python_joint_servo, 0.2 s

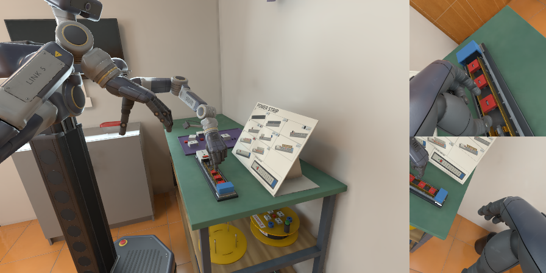R joints 85 81 -42 134 95 -100 35, 322 -261 312, 0 0 -100, 98 17 0, 96, tips 15 -12 123, 21 106 124, 4 106 125, -13 107 122, -28 104 102. L joints 26 83 -109 80 104 -36 -30, 501 0 56, 0 1 -100, -27 96 1, 22, tips 15 -22 124, 15 -73 126, 7 -43 73, -10 -41 64, -22 -39 59. Torso joints 559. Base. Camera 484 -765 454, -2 95 -33, 100 0 -6
right.servo_j([1.483, 1.416, -0.737, 2.344, 1.650, -1.753, 0.613])
right.gripper.move(0.096)
right.move_thumb(0.015, -0.012, 0.123)
right.move_index(0.021, 0.106, 0.124)
right.move_middle(0.004, 0.106, 0.125)
right.move_ring(-0.013, 0.107, 0.122)
right.move_little(-0.028, 0.104, 0.102)
left.servo_j([0.452, 1.442, -1.908, 1.396, 1.807, -0.624, -0.515])
left.gripper.move(0.022)
left.move_thumb(0.015, -0.022, 0.124)
left.move_index(0.015, -0.073, 0.126)
left.move_middle(0.007, -0.043, 0.073)
left.move_ring(-0.010, -0.041, 0.064)
left.move_little(-0.022, -0.039, 0.059)
torso.move(0.559)
base.move(0.000, 0.000, 0.000)

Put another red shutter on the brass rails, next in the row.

right.servo_j([1.484, 1.413, -0.740, 2.348, 1.647, -1.752, 0.613])
left.servo_j([0.577, 1.475, -1.893, 1.474, 1.850, -0.664, -0.583])
left.move_index(0.015, -0.072, 0.126)
left.move_middle(0.007, -0.043, 0.074)
left.move_ring(-0.010, -0.041, 0.065)
left.move_little(-0.021, -0.039, 0.059)
torso.move(0.561)
